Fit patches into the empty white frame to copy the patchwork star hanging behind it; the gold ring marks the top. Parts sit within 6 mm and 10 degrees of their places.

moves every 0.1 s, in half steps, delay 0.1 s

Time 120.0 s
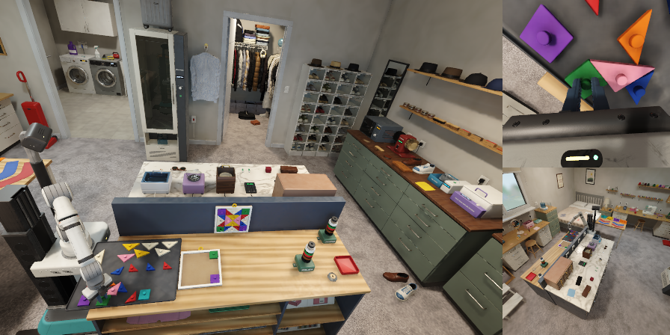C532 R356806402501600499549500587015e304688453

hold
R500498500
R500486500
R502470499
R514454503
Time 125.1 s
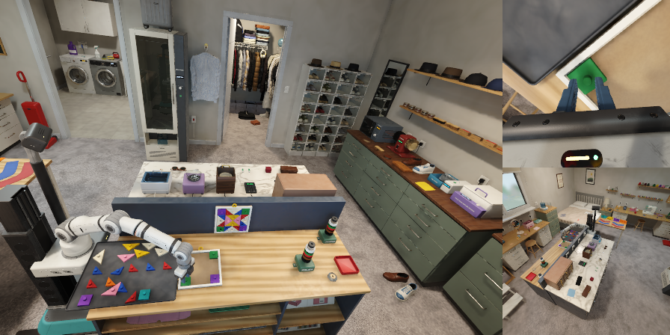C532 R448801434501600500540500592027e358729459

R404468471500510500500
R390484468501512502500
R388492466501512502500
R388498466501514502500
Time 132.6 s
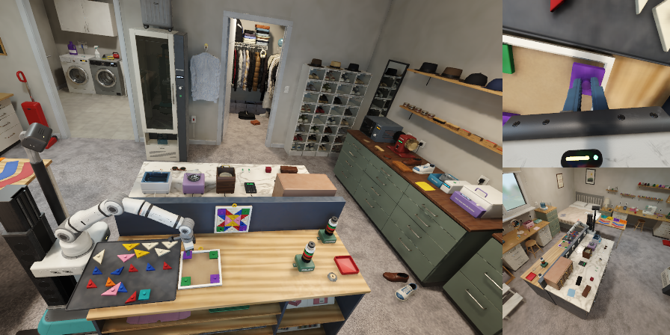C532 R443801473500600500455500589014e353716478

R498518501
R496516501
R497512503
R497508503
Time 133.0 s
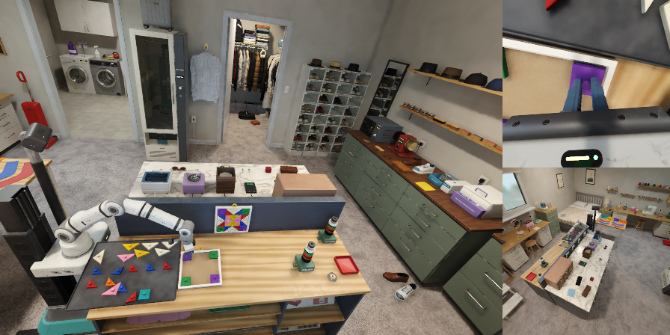C532 R442805473500600501455500589014e353717478

hold
hold
hold
R500500500500500500513
hold
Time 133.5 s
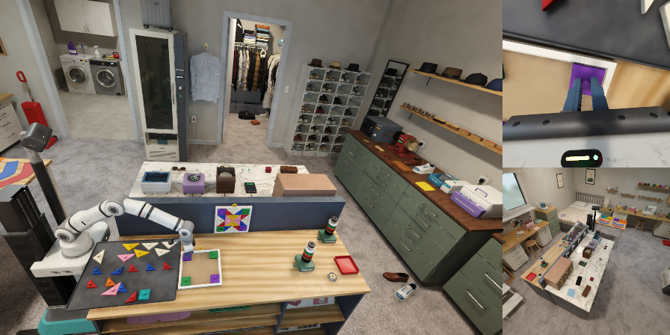C532 R442806473500600500455500589014e353717478

hold
hold
R499492498
R499482498
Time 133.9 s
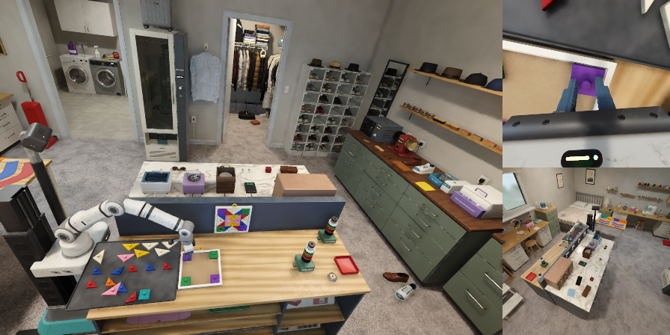C532 R442806473500600500455500589027e353717478

R493466498500502500500
R481454501500506500500
R455452504500512500500
R426460508500516500500
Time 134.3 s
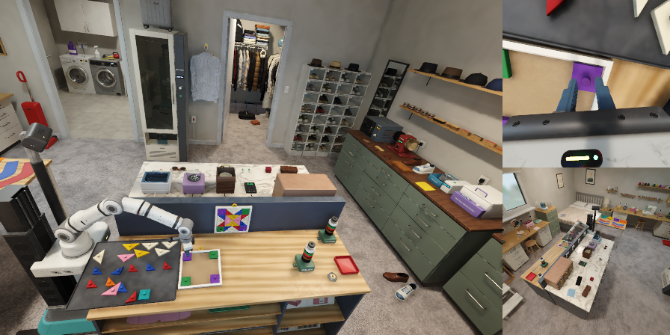C532 R440800473500600500457500590027e351714478

R405474509499518498500
R397486510499518498500
R395498509500518500500
R397508510500518500500
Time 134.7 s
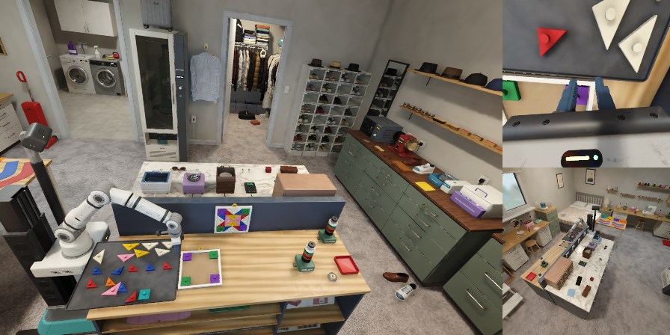C532 R424794475502600500468501595027e336700479

R407518508500518500500
R426528508500518500500
R451534505501516502500
R473532501502514499500
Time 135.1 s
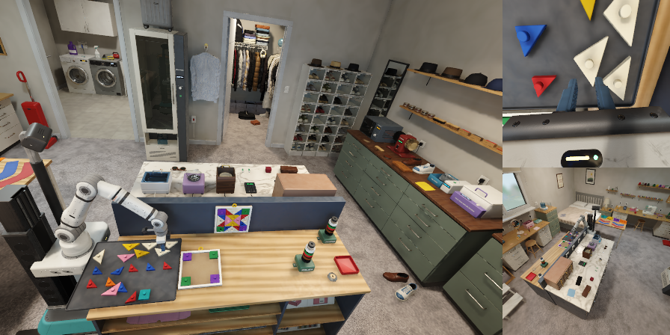C532 R405798477503600500480501598027e323691481

R489522500502510499500
hold
hold
R500500500
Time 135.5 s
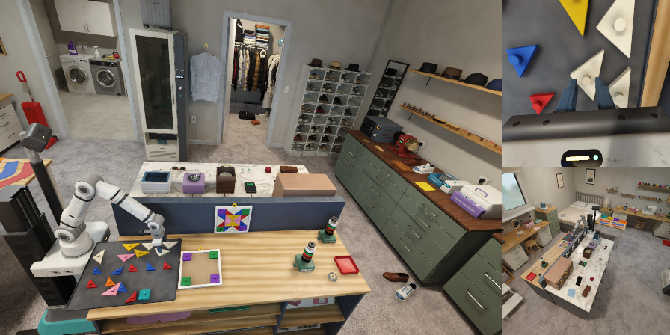C532 R401802477503600501487500599027e323691480

hold
R500502500
R501514502
R501524502
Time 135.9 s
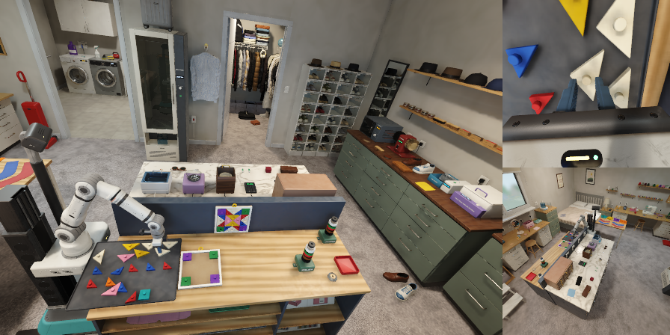C532 R401803477503600501487500599027e323691480

R500522500
R500508500499500498500
hold
hold
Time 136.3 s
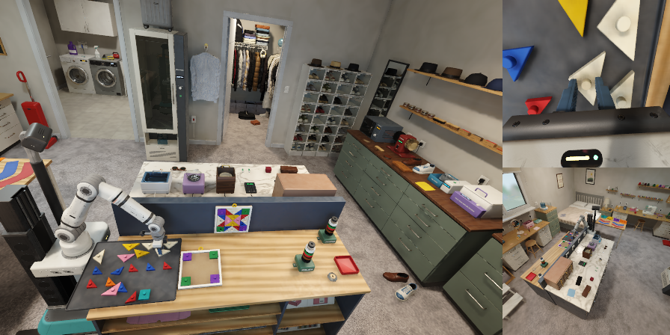C532 R401806477503600500487500599027e325692480

hold
R500500500500500500473
hold
hold
hold
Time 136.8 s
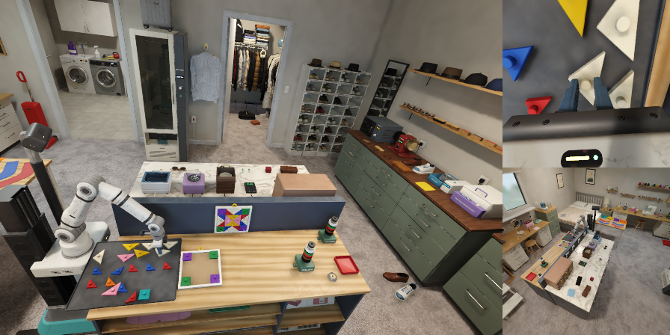C532 R402806477503600500487500599018e324692481

hold
hold
R500492500
R499480498
R508462497
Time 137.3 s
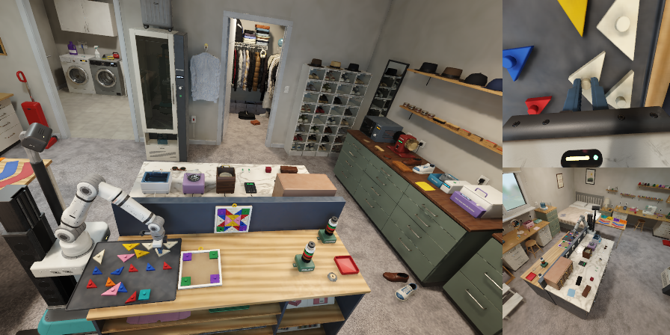C532 R402806477503600500487500599014e324692481

R521448499500496500500
R549446501500492500500
R582458502498490501500
R607476501499488503500
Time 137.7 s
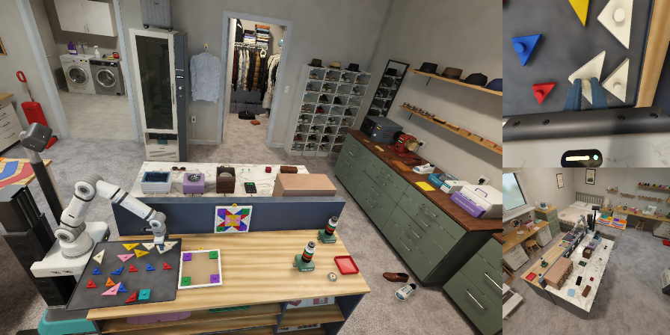C532 R406797477503600500484500599014e323691481

R618490502500486500500
R618496502500488500500
R617498500499488498500
R618502502499488498500
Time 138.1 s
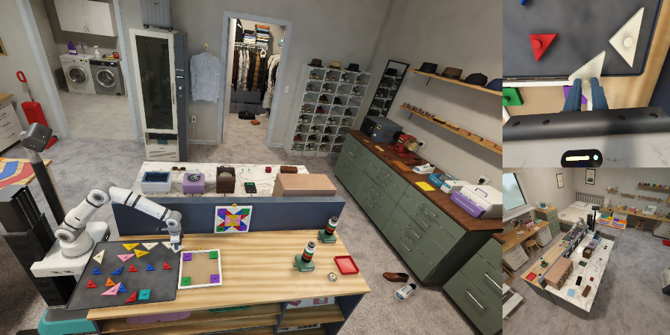C532 R428793477502600500476500597014e339702480

R620504501501488497500
R609508501502488499500
R594516500500488500500
R566520499499488498500
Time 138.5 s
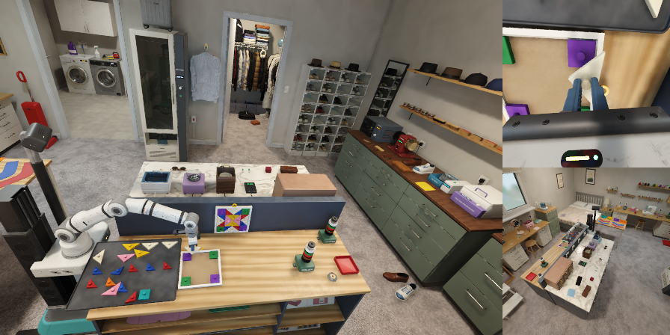C532 R451794477502600501468500595014e358723480

R541522502499490498500
R520516501499494498500
hold
R502502499
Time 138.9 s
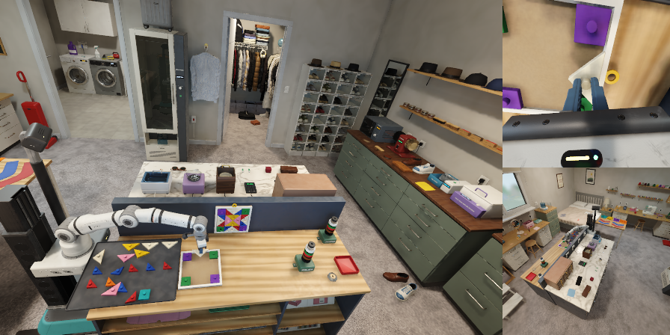C532 R461799477502600500462500592014e367740480

hold
hold
R498508501502500499500
R498516501503498497500
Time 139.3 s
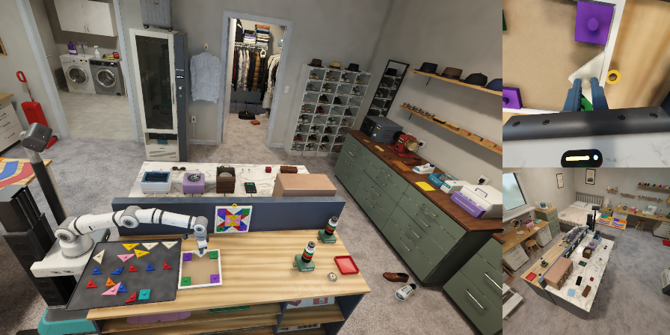C532 R461799477502600500461501592014e367740480

R498522501
R498520501
R499518503
R499516504
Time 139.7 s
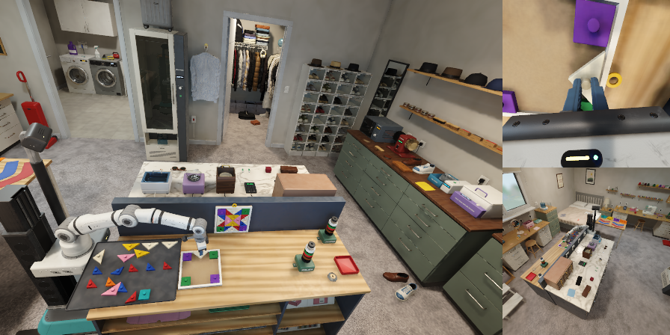C532 R461803477503600501461500592014e366738480

R499512504
R501508502
R500504500
hold
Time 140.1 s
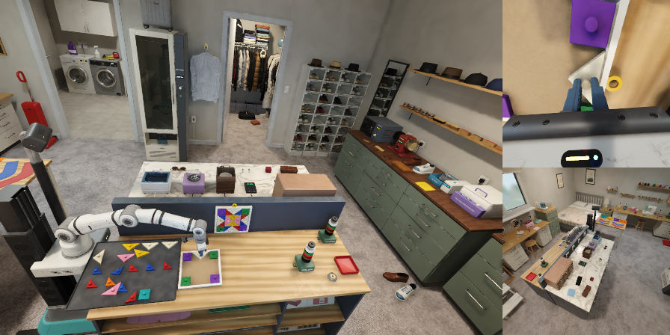C532 R461806478503600501461500592014e366738480

hold
R500500500500500500513
hold
hold
hold
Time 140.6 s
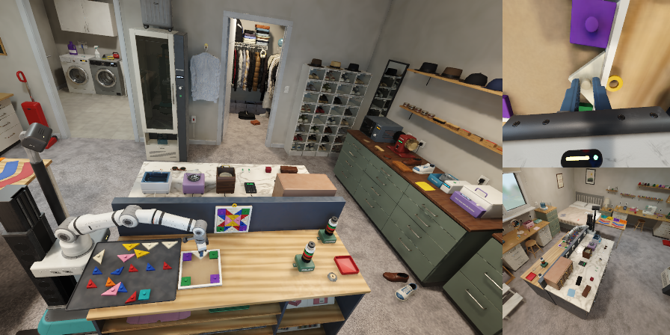C532 R461806478503600501461500592023e366739480

R499492498
R499480498
R492464501502494499500
R479454506506484498500
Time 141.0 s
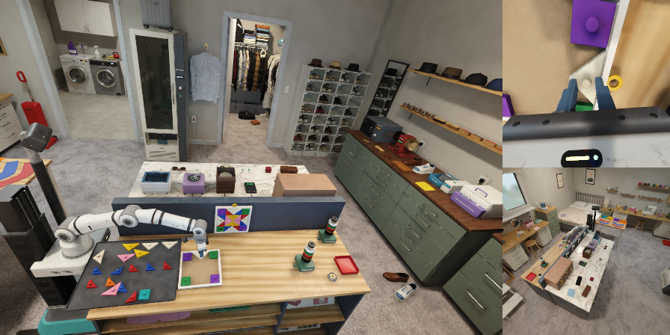C532 R461804478503600501461500592027e366738480

R454452513512472498500
R425462521516462496500
R404474529517454494500
R396486529518452491500
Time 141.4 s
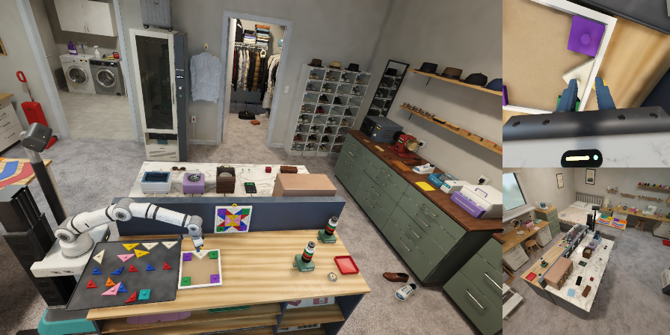C532 R453796480504600509445495583027e358724479

R396494529518452491500
R395500528518452491500
R394504530519450489500
R396508529519450487500
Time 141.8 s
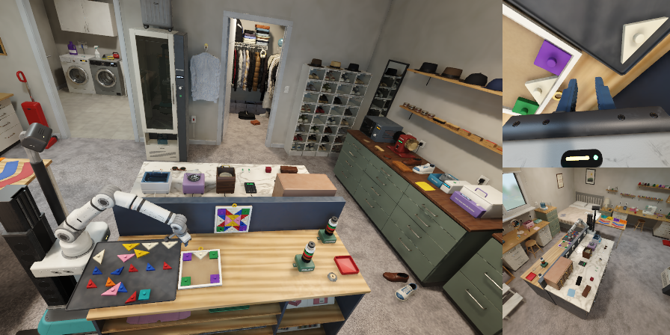C532 R432794487506597523420491559027e341704479

R406516528519450487500
R423524524518452485500
R448530515518458485500
R469528507514466486500
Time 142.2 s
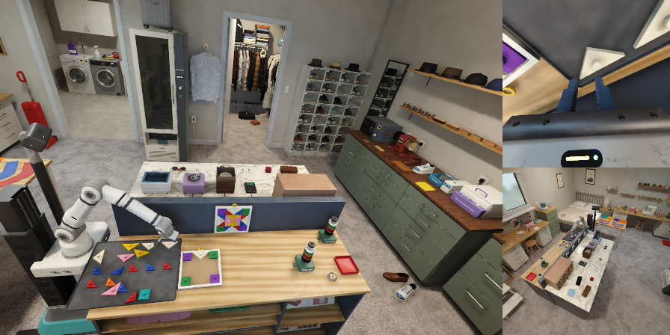C532 R414797493506593537404495528027e330695478

R486522503510476492500
hold
hold
hold
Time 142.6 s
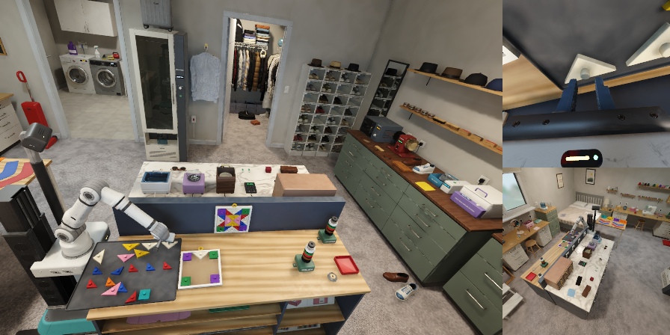C532 R409802494505589544401500510027e330696476

hold
R502514499
R501526502501498497500
R501524502
